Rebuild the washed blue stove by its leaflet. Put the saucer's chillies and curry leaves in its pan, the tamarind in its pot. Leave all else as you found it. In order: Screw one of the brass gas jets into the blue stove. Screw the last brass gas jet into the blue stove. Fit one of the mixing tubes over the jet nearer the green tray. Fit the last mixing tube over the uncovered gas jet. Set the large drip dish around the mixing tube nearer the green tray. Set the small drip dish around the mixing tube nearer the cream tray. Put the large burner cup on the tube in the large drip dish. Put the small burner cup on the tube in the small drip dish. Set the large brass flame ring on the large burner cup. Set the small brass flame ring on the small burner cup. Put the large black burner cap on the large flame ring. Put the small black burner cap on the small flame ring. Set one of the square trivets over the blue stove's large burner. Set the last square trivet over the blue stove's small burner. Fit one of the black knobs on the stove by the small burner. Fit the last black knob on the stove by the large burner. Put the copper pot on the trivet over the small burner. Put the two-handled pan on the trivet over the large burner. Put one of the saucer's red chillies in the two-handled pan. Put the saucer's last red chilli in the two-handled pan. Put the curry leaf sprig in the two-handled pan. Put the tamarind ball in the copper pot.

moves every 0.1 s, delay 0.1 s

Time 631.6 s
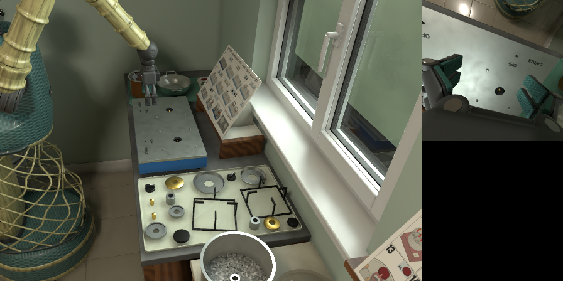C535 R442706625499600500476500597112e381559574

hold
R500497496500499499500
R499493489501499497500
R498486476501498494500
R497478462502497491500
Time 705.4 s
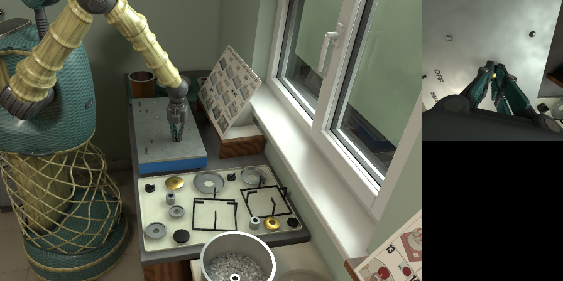C535 R477726582500600500599500487008e420572539

R499500502500482500500
R499500502500462500500e507513467
R500500500500451500500
R501500499500449500500e510521457
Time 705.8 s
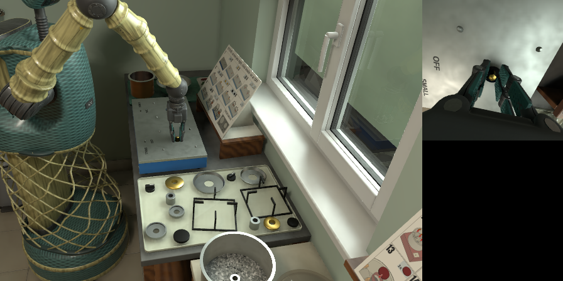C535 R476726582500600500597500523022e421574533

R500500500500449500500
R500500500500449500500e509524461
R500500500500449500500
R500501500500449500500e508526466
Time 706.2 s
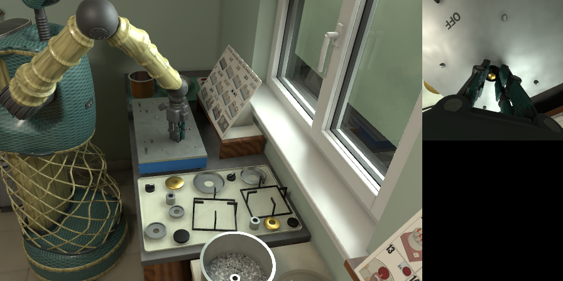C535 R477726582500600500546500589022e426585512

R500500500500449500500
R500500500500449500500e507525471
R500500500500448500500e507525474
R500501500500448500500e506525476
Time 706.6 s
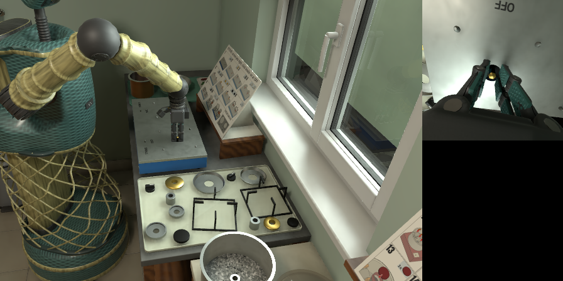C535 R477726582499600500472500596022e429596499

R500501501500449500500e505523479
R500500501500450499500
R500500500500449499500e504521483
R499500500500449500500
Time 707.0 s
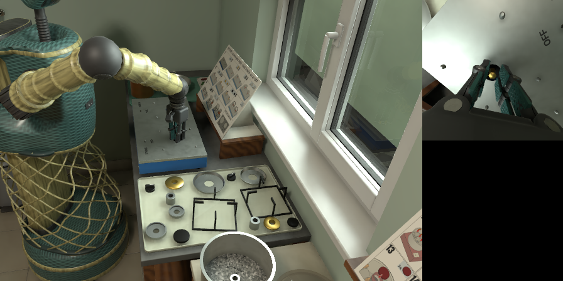C535 R477726582500600500413500550022e431605491

R500500500500449500500e504521485
R500500500500448500500
R500500500500448500500e503519488
R500500501500449499500e503518489
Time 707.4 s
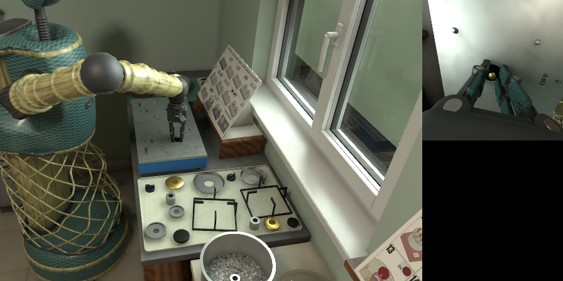C535 R477726582500600500401500486022e432611487

R499500501500449500500e503518490
R500500500499450500500
R500500500500466500500e501511494
R500500500500486500500
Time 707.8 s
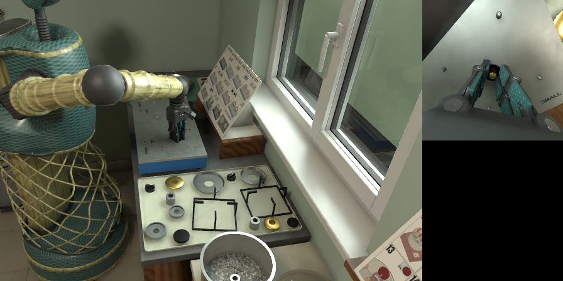C535 R477726582500600499435499424022e433618483

hold
R500500501500500500484
hold
hold
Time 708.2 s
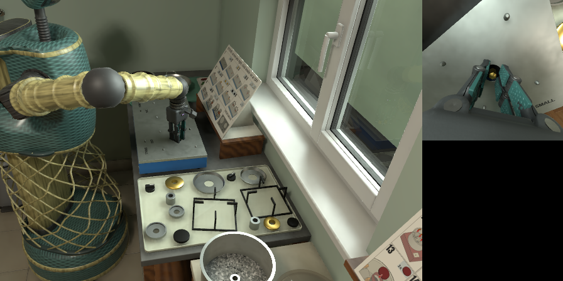C535 R477726582500600500440499420022e433620482

hold
hold
hold
hold
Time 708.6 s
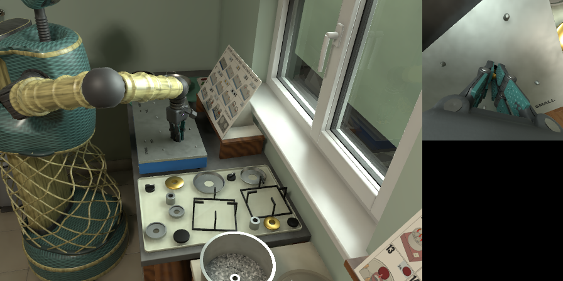C535 R477726582500600499440499420007e433620482

hold
R499500501500521500500e499494503
R499500501500542500500
R500500501500550500500e498484509
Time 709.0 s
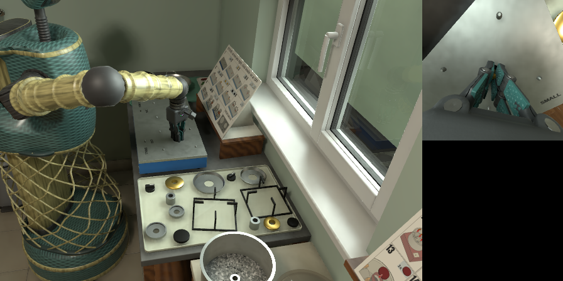C535 R477726582500600500425500434007e433619482

R500500501500551500500e498485509
R500500501500552500500
R499500501500551500500e497482512
R499500501500551500500
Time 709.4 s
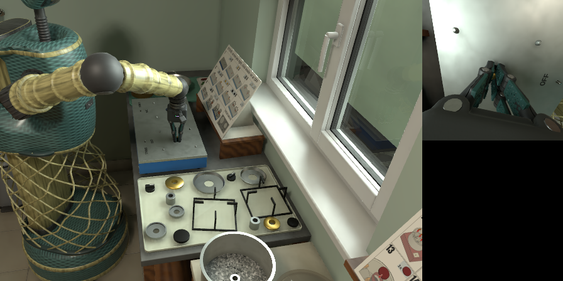C535 R477726582500600499400500504007e432611487

R500500501500551500500e497482513
R500500501500551500500
R500500501501551500500e496480516
R500500501500551500500
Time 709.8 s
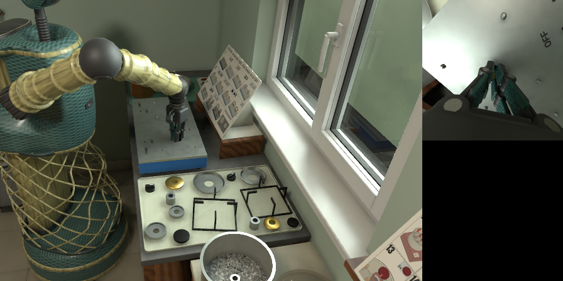C535 R477726582500600500437500577007e430601494

R500500501500552501500e496479520
R499500501500551500500
R499500501500551500500e494478523
R499500501500551500500
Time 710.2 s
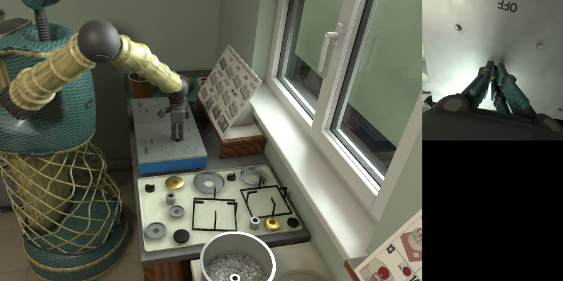C535 R477726582500600500508500600006e428592504

R500500501500547500500e494479526
R500500501500530500500
R500500501500511500500
hold
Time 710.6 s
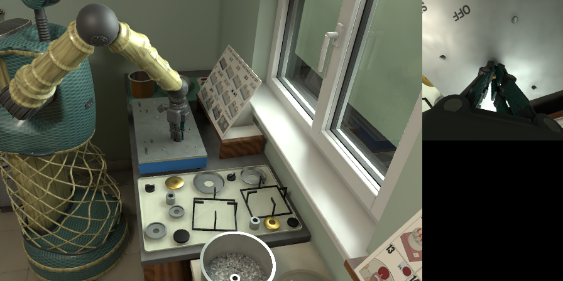C535 R477726582500600500551500586006e426586512

hold
R500500501500480500515
R499500501500461500500e506519475
R499500500500453500500
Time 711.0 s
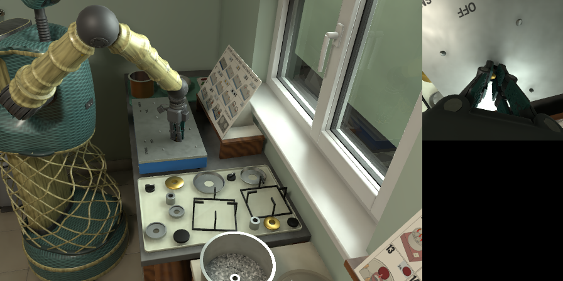C535 R477726582500600500534500594018e426587510

R500500499500452500500e506524473
R501500500500452500500
R501500500500456500500e505521480
R500500500500473500500
